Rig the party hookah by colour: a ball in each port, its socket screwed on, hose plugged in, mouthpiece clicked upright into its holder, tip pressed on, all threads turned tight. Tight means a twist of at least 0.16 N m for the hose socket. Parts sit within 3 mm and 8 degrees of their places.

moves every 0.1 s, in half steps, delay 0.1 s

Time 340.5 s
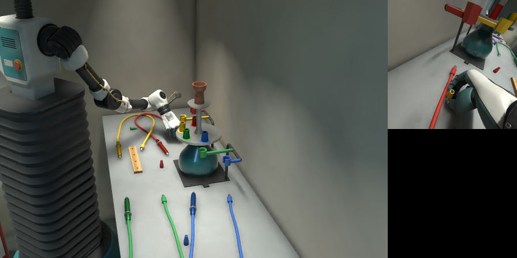C526 R485725687529595512541499409013t516533625i524566626m506558626r490541566l479540559e406659650

R496484500i499490497r500500497
R496466498r500500497l500500498
R496442487t500512496i499493498m500492496l500500498
R494428468499502497500r500500497l500500498
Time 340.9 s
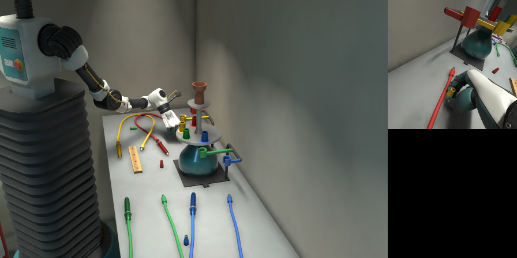C526 R484723688528595513542500409008t516536624i524562625m505557626r490540562l479540556e405660649

R486432436498502495500t500513496l500501498
R478442412497500492500t501515494i499492497m500491495r500501497l500501498
R469448403496500491500t501517494i499491497m500490495r500501497l500501498
R465444406496498491500t501518493i498490497m500489495l500501498
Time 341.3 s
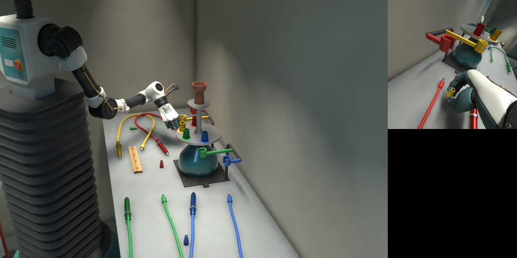C526 R482709676531594512541498409009t516536624i524562625m506557626r490541559l479540553e401666635

R457440413497498494500r500501498
R454438415498496495500l500501499
R449438420498494495500
R447444419497492496500m499489494r499501499
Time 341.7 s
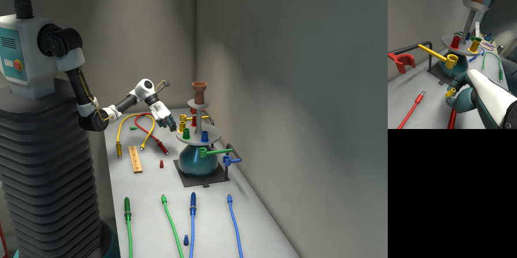C526 R474698656536593511543494410008t516536624i524562625m506557626r490542556l478542551e395670614

R456472412496488495500
R470506406496482495500
R484542409496480495500t501515495i499492497m500491495r500501500
R494564416496480498500t500512496i499493498m500492496
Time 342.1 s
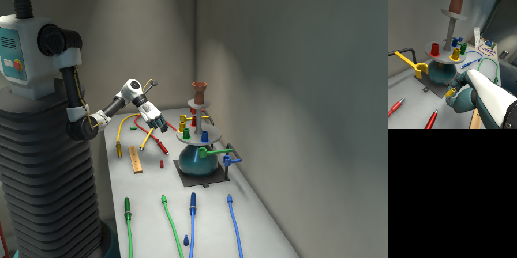C526 R466692637538592512551490414008t516536624i523562625m506556626r490543556l478542551e390667589

R490574418498480504500
R483572419500480509500t501513496
R472564418503482513500t501516494i499492497m499491495
R468560418503486515500t501518494i499491497m499490495
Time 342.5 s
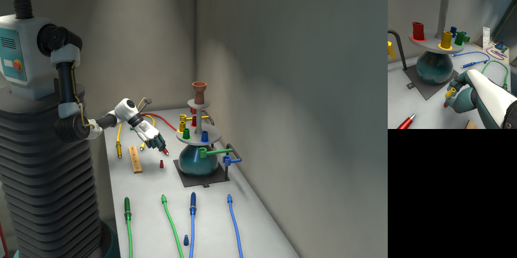C526 R463707620534593517563491423009t516536624i524562625m506557626r490543556l478542551e390653563

R469562430503490515500t501516494i499492497
R474562450503494511500t500513496i498493498m500493497
R485552477502496505500t500512496i498493498
R494540495m500494497
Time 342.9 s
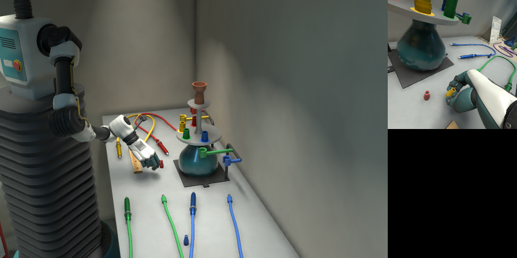C526 R457721605524595522570499428008t516536624i524562625m505555625r490543556l478542551e390641551

R499522502499500502500
hold
Rt500515495i499492498
Rt500517494i498491497m500493497
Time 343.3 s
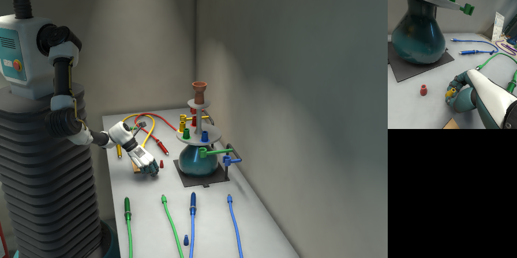C526 R456726604522595522570500429008t517536624i524562625m505555625r490543556l478542551e387643553

Rt500513496i499493498m500494498
R499502502t500505498i499498499m500498499
Rt500499500i500501500m500501500
Rt500497500i500504500m500504500
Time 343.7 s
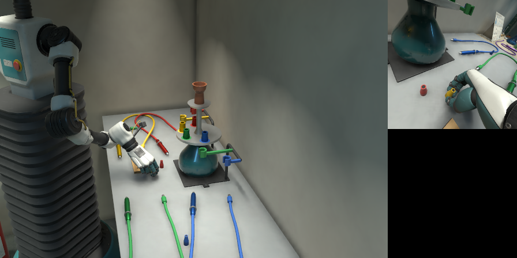C526 R456726604522595522570500429008t517535624i524562625m506555625r490543556l478542551e388643553

R499496502t500495500i500506500m500506500
R498472499t499489500i500511500m500517501r500498503l501498502
R498448504498498499500t499490500i500506500m500517501r500499503l500499503
R502444521496490503500t499494500i500502500m501510501r500498507l501498505
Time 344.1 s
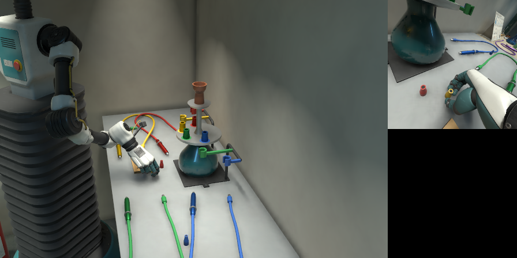C526 R456724603522595522570500429020t516530624i524568625m506562625r490543556l478542551e389642552

R509456543494480503500t499498500m501502500r500500504l500499503
R520470571487468507500m501498500r500499503
R527480592483456507500m500498500r500500502l500500502
R530482603482450509500r500500502
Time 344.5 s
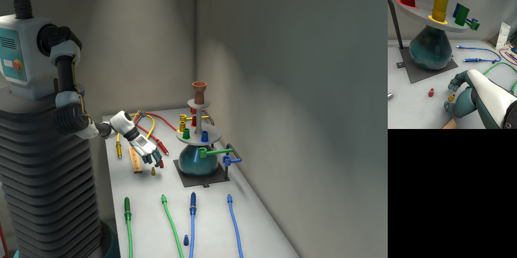C526 R458715611517597520579499439033t515523624i524570625m507571625r490541562l478540556e395639551

R529482601482450509500r500500502
R527484600482450509500r500500502l500500502
R525486601485450512500
R523490604487450516500l501500501
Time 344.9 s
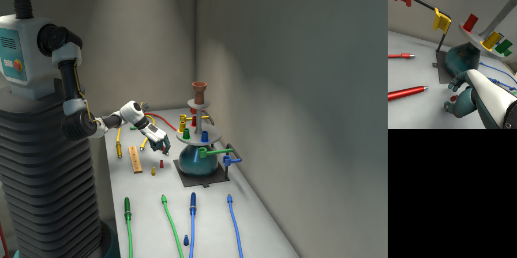C526 R464712632505599511596499471032t515523624i524570625m506570625r490541564l478540558e398652564

R519494607493454519500r500499501l501500501
R509494608505470521500
R499492607518488523500l500499501
R490490607527504523500
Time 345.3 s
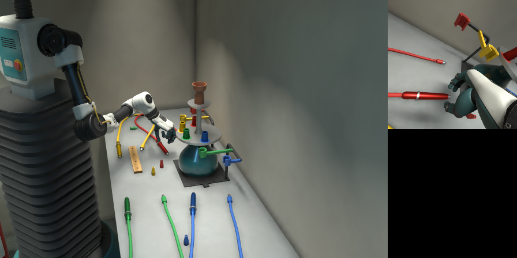C526 R467711653489599506599511501032t515523624i524570625m506570625r490540566l479540559e402661583

R484486604528514524500
R481480603528516524500
R479474602528514524500
R475470600527508523500
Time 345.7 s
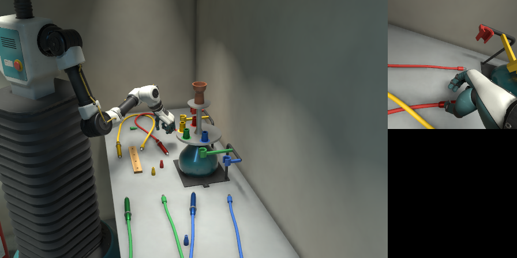C526 R464708676473593526596528498032t515523624i524570625m506570625r490540566l478539560e403667600

R471472595524500519500
R463484576516480513500
R455498553506460505500
R454508533501450498500
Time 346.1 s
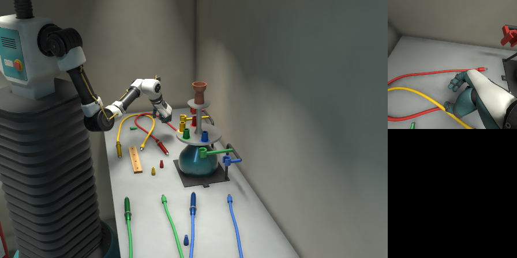C526 R457703696460583539591541506032t515523624i524570625m506570625r490540566l478539560e402668614

R456512520499448493500
R460514513500448491500
R460514513500448491500
R460514513503448490500
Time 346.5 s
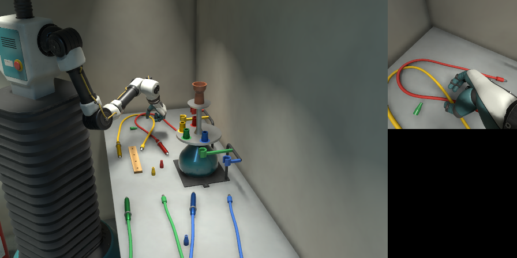C526 R448706701451584523584538539032t515523624i524570625m506570625r490540566l478539560e399669618

R461512514504448488500
R462512512504448488500
R462510512506448489500
R464510513506448488500
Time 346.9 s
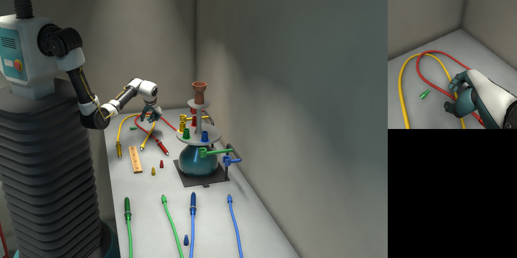C526 R440710703453588506566531568032t515523624i524570625m506570625r490540566l478539560e396670621

R466510514509448487500
R466510514510450485500
R466508514512450486500
R467508517512450486500
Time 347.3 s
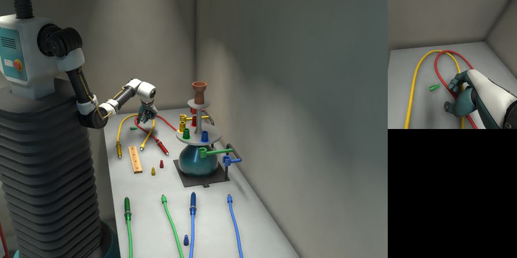C526 R433713705461592495538521590032t515523624i524570625m506570625r490540566l478539560e393670624

R467506517515450485500
R468506517515452483500
R470506518517452484500
R469504520517454484500
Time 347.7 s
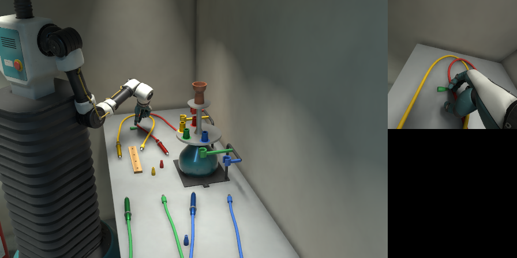C526 R427715708474596492505510599032t515523624i524570625m506570625r490540566l478539560e390670627

R473502518516458486500
R483500511509474491500
hold
hold
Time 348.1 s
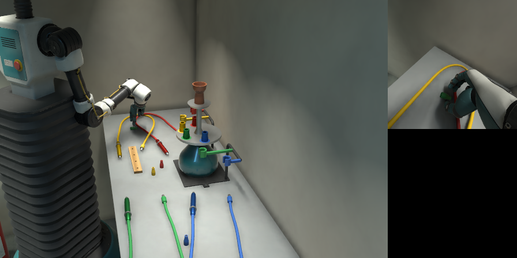C526 R422716712485599497478500597032t515523624i524570625m506570625r490540566l478539560e388670630

hold
R493518505500484500500
R489540512500470500500
R488548510500474500500
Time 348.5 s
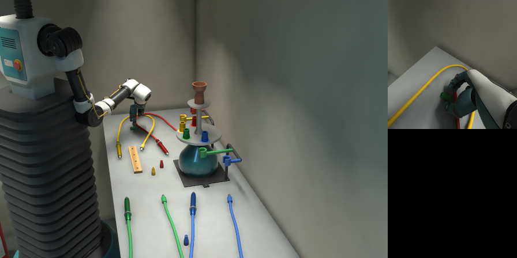C526 R422717712486599496473500596032t515523624i524570625m506570625r490540566l478539560e388670631

R492542503
R494524499
hold
hold
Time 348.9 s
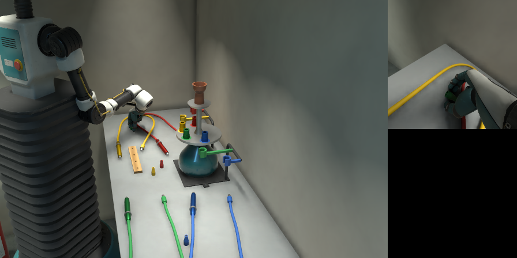C526 R421726714486599494462500593032t515523624i524570625m506569625r490540566l478539560e390669634

Rt500505500i500495500m500496500
R498500499
hold
Rt500504500i500495500m500496500
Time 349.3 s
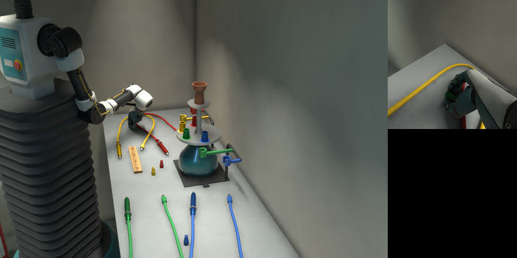C526 R421726714486599495462500593026t515526624i524567625m506567625r490540566l478539560e390669634

Rt500504500i500495500m500496501
Ri500495500
Rt500504500i500495500m500496501
Rt500504500i500495500m500495500
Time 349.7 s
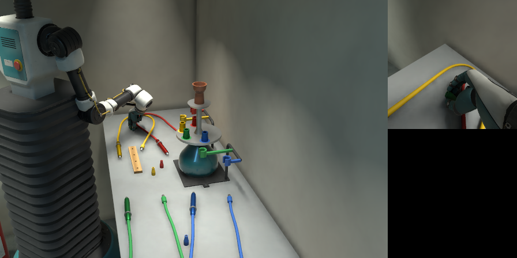C526 R421726714486599495462500593017t515530624i524561625m506564625r490540566l478539560e390669634

Rt500499500i499500500m500495500
Rm500495500
Rt501508498i499495498m500498499r500500499l501500499
Rt501518495i499491497m499496498r500500497l501500497
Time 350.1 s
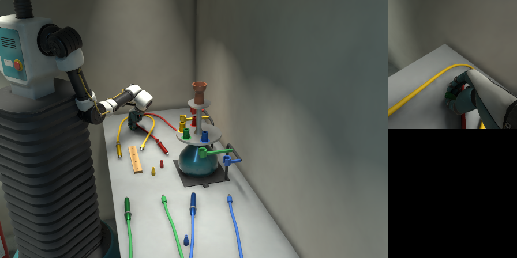C526 R421726714486599495462500593015t515530625i524560626m507560625r490540566l478539560e390669634

R499498497t502523492i498488496m499494496
R498484499t502521493m499492497r500500497l501500497
R501464498m500491496r500500497l501501497
R506440492501500498500
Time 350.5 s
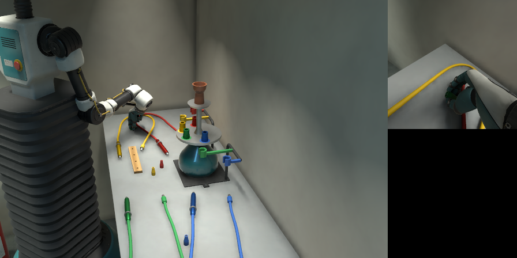C526 R421725713486599494462500593011t515533624i523559625m506560625r490540563l479539557e390669634

R515428479t502513496i499491497m500494497r500500497l500500498
R531428453503500499500r500500497l500500498
R543438430504498497500t502515495i499490497l500500498
R540446413502492496500t502517494m499492497r500501497l500501498
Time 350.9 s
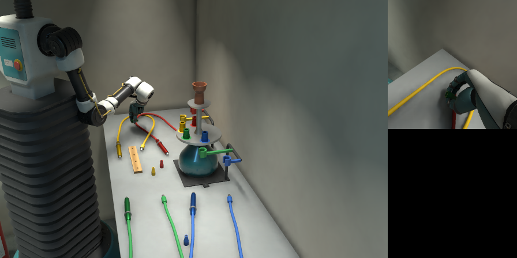C526 R424712709487599496463499593012t515533624i524559625m507560625r490540560l479539554e393670628

R528456406500486496500t503519493i498488496
R517486401497482496500l500501499
R513514401497480496500m500491496r499501499l500501499
R510530411499482497500
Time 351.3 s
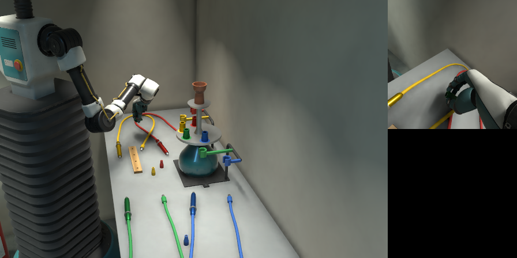C526 R432704689491600495455500589011t515533624i525559626m506560625r490540557l479540552e406667606

R509530430500486500500t502513496i498491497m500494497r500501499l500501499
R504520462r500502499
R500508487
hold
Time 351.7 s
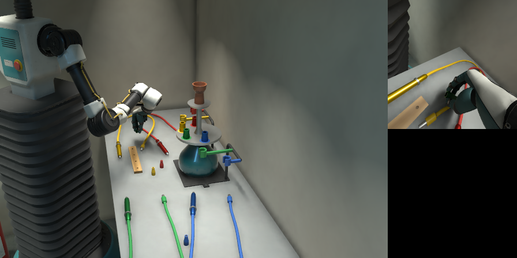C526 R434710674492600494446501584012t515533624i525559626m507560625r490542556l478542551e412660590

R498498504498498499500
hold
R499498502
hold
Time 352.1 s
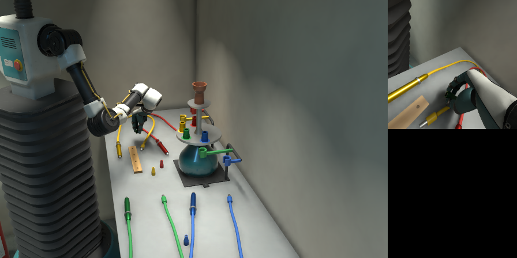C526 R434710674493600494445501584012t515533624i524559626m507560625r490543556l478542551e412661591

hold
hold
R499498502
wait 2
B499498498
B495493490
Rt503513496i497490496 B489487480
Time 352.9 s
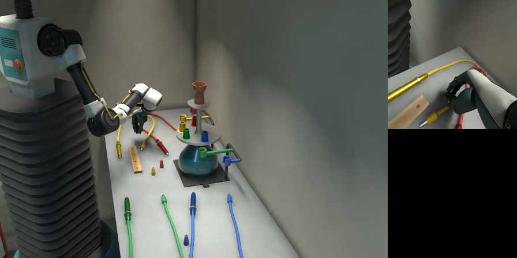C526 R434711674493600493445502584012t515533624i524559626m507560625r490543556l478542551e412661591

R500498496 B483480470
B479474463
B476471457
R498498499 B475470455
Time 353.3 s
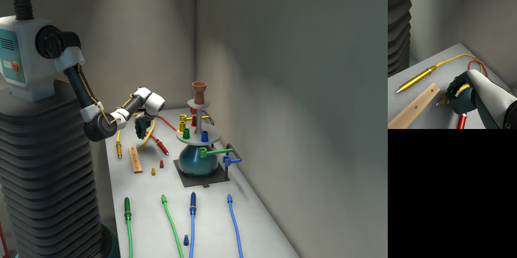C526 R440711657492600494452502588012t515532624i523559625m506560625r490543556l478542551e412660575

B475471455
Rm500496499 B477473459
B481477465
B486482473
